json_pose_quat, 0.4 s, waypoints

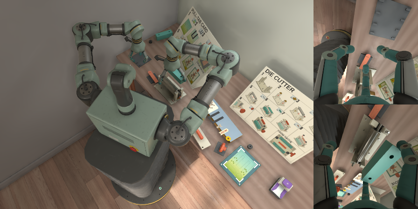R 433 -16 170, 0 -1 -100, 90 -44 0, 142, tips 0 -82 147, 73 42 144, -74 42 145. L 500 240 129, 0 0 -100, 94 35 0, 62, tips 0 39 147, 34 -20 147, -34 -19 147. Base. Camera -246 -273 1110, 43 23 -87, 45 -89 -1
{"right": {"position": [0.433, -0.016, 0.170], "rotation": [0.003, 0.849, 0.528, -0.002], "gripper": 0.142, "thumb": [0.000, -0.082, 0.147], "index": [0.073, 0.042, 0.144], "middle": [-0.074, 0.042, 0.145]}, "left": {"position": [0.500, 0.240, 0.129], "rotation": [0.001, 0.572, 0.820, 0.001], "gripper": 0.062, "thumb": [0.000, 0.039, 0.147], "index": [0.034, -0.020, 0.147], "middle": [-0.034, -0.019, 0.147]}, "base": [0.000, 0.000, 0.000]}

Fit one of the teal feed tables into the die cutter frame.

{"right": {"position": [0.434, -0.013, 0.168], "rotation": [0.001, 0.845, 0.534, 0.002], "thumb": [0.000, -0.082, 0.146], "index": [0.071, 0.042, 0.145], "middle": [-0.072, 0.041, 0.145]}, "left": {"thumb": [0.000, 0.040, 0.147], "index": [0.034, -0.019, 0.147]}}
